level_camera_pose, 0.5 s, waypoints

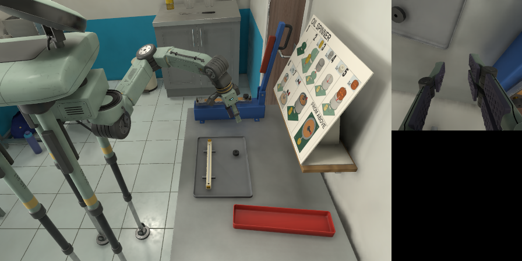R 115 660 886, 31 95 8, -29 1 96, 36. Base. Camera 778, -5 63 77, 100 8 0
R529665472531595508471501596036 B500500500

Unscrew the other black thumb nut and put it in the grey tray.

R530660492527596510527483595036
